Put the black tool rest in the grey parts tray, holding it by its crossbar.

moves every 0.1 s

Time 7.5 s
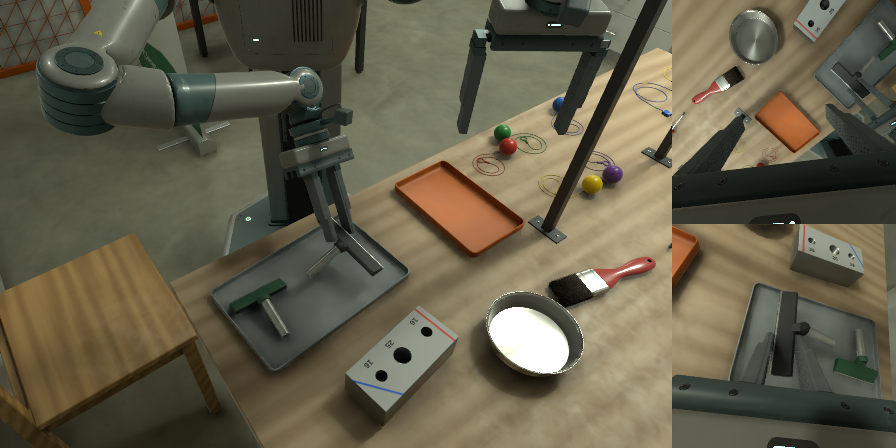C547 R504667399528577443428478435034e412592402 L564602393500600500400500500128e607520465

hold
hold
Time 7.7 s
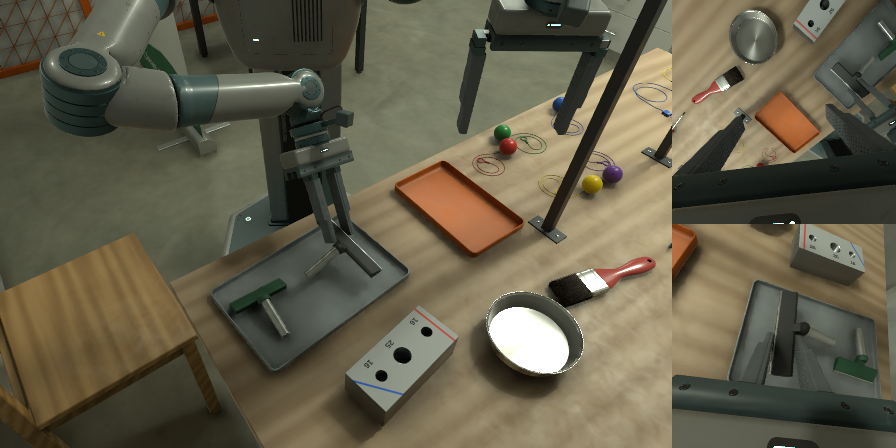C547 R504668399527577443428477435034e413592402 L563602393500600500400500500128e607520465

hold
R500498501499500500500
R500500501
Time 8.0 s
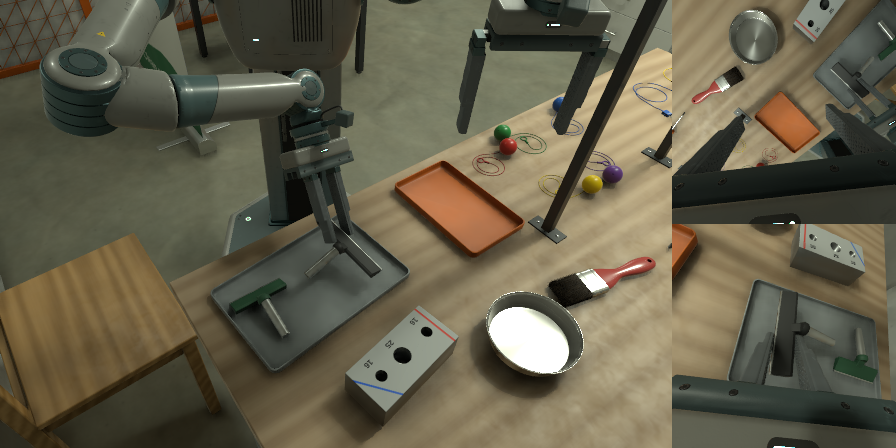C547 R504668399527577443428477435034e413592402 L563602393500600500400500500128e607520465

R501508500499501500500
R502517500
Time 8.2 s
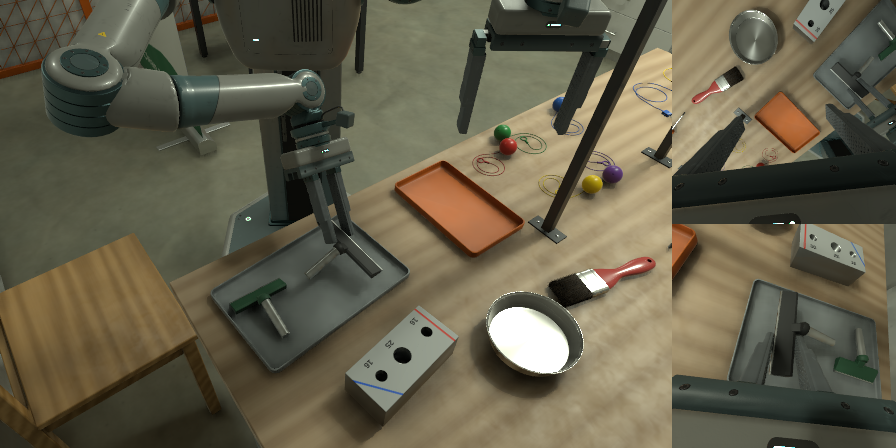C547 R504669399527577442428476435034e413593402 L563602393500600500400500500128e607520465

R502519500
R501515501
